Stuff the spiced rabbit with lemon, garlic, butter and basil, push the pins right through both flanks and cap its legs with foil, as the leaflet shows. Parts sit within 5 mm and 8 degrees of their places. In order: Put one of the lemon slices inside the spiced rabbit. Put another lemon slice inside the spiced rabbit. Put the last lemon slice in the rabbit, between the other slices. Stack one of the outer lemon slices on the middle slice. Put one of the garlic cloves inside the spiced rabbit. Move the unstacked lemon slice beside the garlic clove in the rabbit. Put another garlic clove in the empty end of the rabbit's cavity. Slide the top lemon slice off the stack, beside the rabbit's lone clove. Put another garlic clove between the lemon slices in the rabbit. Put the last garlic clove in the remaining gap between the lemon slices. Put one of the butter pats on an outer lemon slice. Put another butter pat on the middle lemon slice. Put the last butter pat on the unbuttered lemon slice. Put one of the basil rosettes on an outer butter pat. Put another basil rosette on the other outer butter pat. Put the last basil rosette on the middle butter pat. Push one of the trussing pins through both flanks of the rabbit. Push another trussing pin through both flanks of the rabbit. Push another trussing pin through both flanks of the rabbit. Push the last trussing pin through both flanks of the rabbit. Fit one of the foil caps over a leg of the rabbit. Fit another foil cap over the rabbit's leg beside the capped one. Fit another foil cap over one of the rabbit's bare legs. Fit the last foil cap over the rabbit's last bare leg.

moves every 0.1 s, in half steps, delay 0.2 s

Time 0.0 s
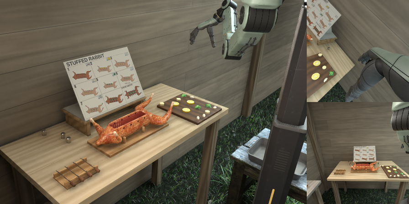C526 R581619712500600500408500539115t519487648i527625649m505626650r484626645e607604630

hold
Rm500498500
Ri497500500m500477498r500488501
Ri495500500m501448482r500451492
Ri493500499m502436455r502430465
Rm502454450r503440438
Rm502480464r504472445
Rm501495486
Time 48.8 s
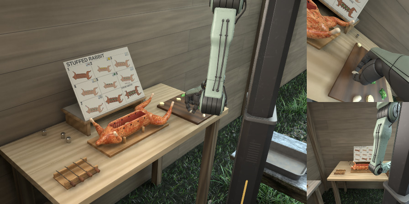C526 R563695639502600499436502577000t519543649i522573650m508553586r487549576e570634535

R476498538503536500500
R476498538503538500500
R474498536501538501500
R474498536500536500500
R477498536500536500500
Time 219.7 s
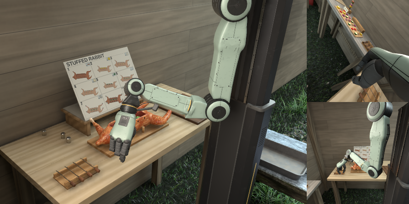C526 R478675494490599503472500404010t520536648i521577650m508552589r486548580e571636529

R428532528505534513500
R430530527505534513500
R435526524507532512500
R447520517506524510500
R460514512504518507500
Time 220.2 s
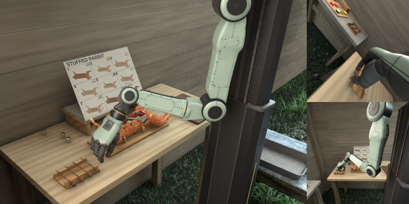C526 R458684502483598512443500418010t520536648i521577650m508552589r486548580e566636529

R481508507503510505500
hold
hold
R500500500
hold
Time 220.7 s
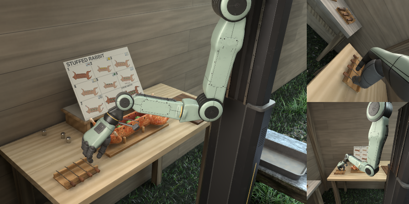C526 R451686505480597517434499425010t520536648i521577650m508552589r486548580e564635528

R503512498
R508534493
R509550492
R509552495
R505544497
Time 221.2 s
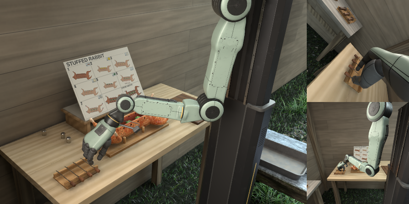C526 R452691504480597517434500425010t520536648i521577650m508552589r486548580e565636528

R502530499
R500518500
hold
hold
hold
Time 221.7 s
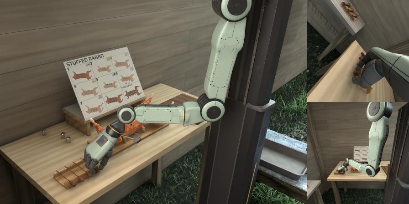C526 R453700503480597517434499425010t520536648i521576650m508552589r486548580e566636528

hold
hold
hold
Rt500503500i500498500
Rt500504500i500496500
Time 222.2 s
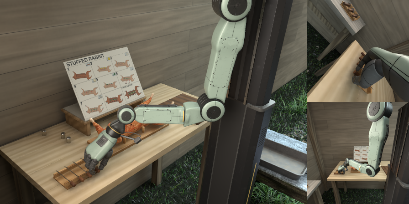C526 R453700503480597517434499425010t520536648i521576650m508552589r486548580e566636528

hold
Rt500504500i500496500
Ri501496500
Rt500503500
Rt500498500i501496500
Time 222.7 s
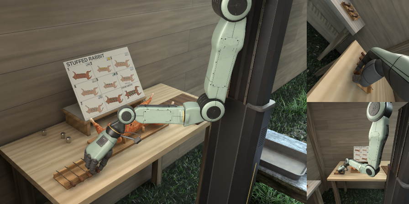C526 R453700503480597517434499425002t520540649i521571650m508552589r486548580e566636528

Rt500503499i500497499m500500499
Rt501509497i501493497m500500497r500500497
Rt501514496i501490496m500500496r500500496
Rm500500496
Rm500500496r500500497
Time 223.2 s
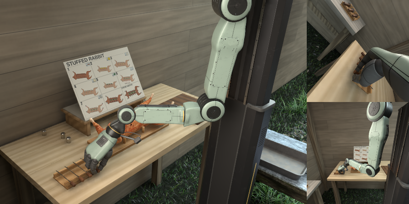C526 R453700503480597517434499425000t520541648i522569649m508552587r486548577e566636528

Rm500500496r500500497
Rm500500496r500500497
Rm500500496r500501497
R500496500m500500496r500501497
R500488500
